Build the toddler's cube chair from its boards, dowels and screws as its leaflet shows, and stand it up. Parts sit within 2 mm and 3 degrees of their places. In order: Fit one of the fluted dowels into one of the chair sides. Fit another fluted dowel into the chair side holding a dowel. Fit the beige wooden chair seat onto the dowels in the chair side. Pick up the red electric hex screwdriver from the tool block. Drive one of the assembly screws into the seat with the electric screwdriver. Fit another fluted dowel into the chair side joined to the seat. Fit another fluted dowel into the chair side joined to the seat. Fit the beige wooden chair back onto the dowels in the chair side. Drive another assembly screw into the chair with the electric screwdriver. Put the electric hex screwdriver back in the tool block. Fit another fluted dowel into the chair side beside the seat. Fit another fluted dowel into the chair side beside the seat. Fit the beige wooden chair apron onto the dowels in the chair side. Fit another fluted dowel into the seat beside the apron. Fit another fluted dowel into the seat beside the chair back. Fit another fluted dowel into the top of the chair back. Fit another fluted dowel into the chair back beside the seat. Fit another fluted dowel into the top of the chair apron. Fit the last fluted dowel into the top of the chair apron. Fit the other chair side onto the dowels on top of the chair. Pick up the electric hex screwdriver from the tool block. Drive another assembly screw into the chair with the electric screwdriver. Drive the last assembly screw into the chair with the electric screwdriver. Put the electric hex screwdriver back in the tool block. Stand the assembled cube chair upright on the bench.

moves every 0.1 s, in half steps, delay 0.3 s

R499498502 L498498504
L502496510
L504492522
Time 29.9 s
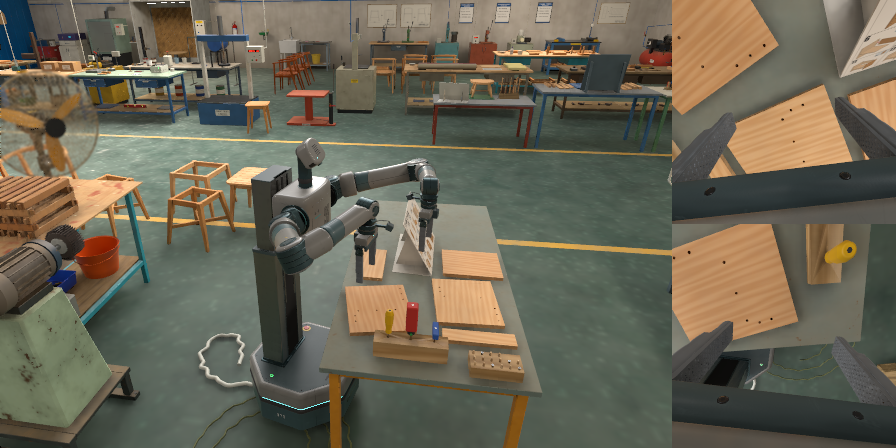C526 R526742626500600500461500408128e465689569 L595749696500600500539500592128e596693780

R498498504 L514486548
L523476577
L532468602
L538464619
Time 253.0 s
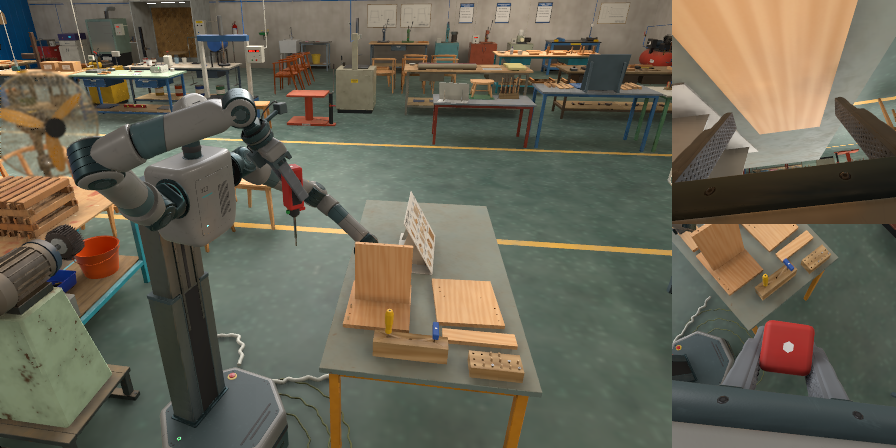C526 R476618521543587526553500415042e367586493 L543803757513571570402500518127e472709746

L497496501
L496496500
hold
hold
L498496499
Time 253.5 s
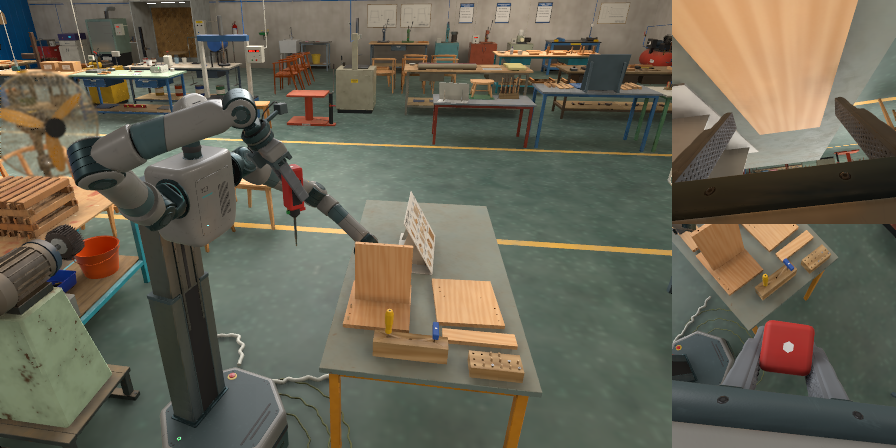C526 R477618521542587526553500415042e367586493 L543803757513571570402500518127e472709747

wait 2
L500504500
L500512500
L500522500
L498526499e509510478
L498526499e511506479
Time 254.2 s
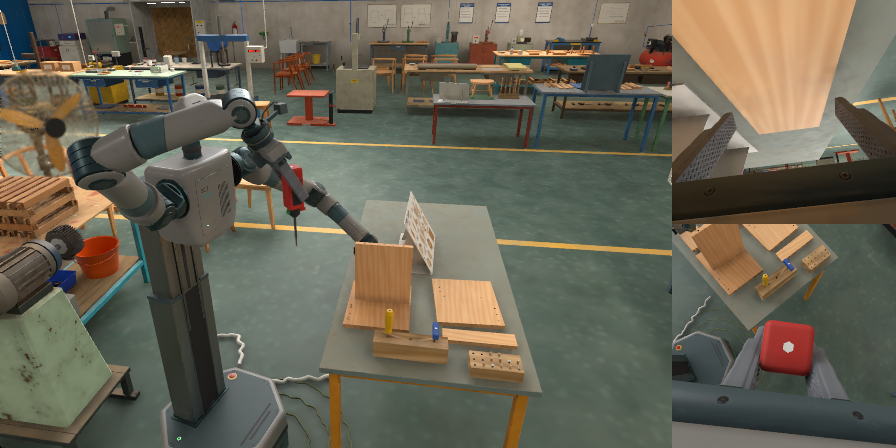C526 R477618521543587526553500415042e367586493 L543802757513571570402500518127e472709747

L498520499e512502481
L497512501
hold
L498500499
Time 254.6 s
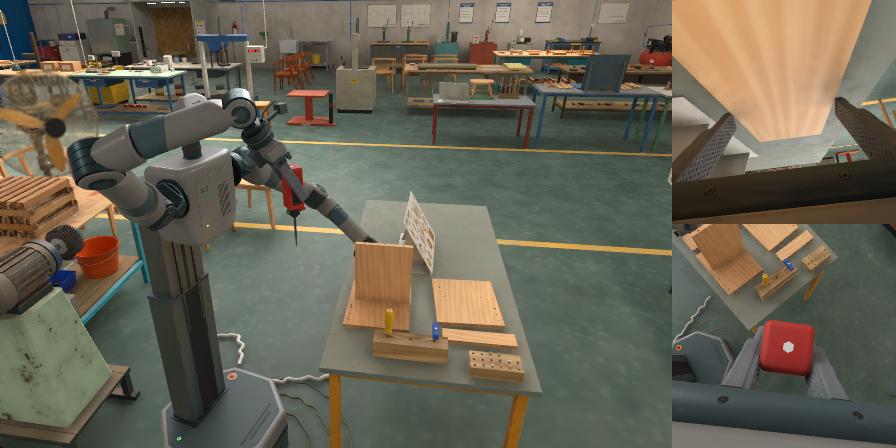C526 R477618521543587526553500415042e367586493 L543807757513571570402500518127e473711744

hold
hold
L498498499500500500460
L498498499500500500460
L497498501500500500460
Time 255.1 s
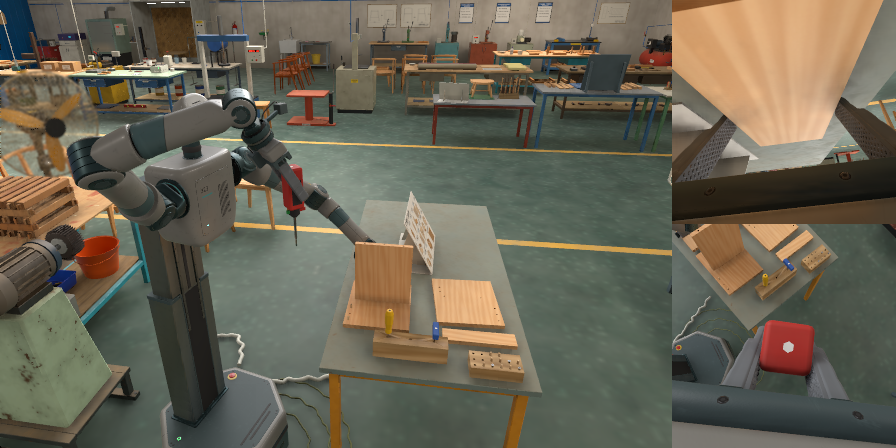C526 R477618521543587526553500415042e367586493 L543809757513571570402500518127e473711743

L497498501500500500490
L497492501500500500490
L497480501500500500490
L497458501
L500428500
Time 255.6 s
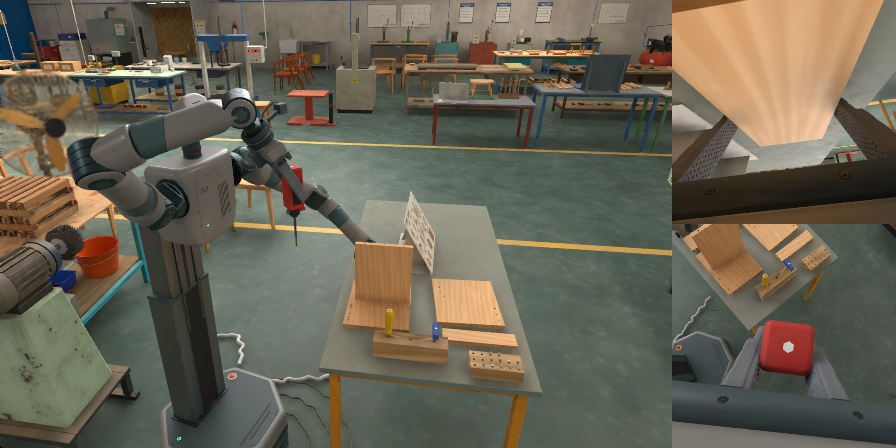C526 R477618521543587526553500415042e367586493 L543809757513571570402500518124e473711743

L499408502
L498398499
L496408500
L497428501
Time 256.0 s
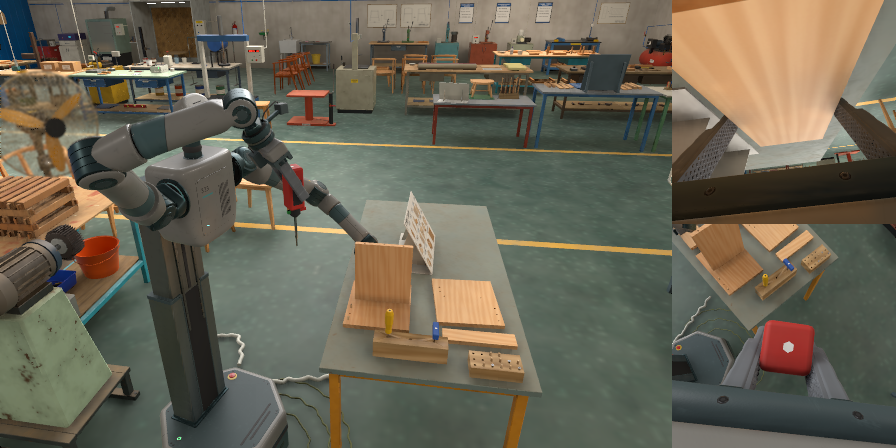C526 R477618521542587526553500415042e367586493 L543802757513571569402500518124e473708746

L497454501
L497474501
hold
hold
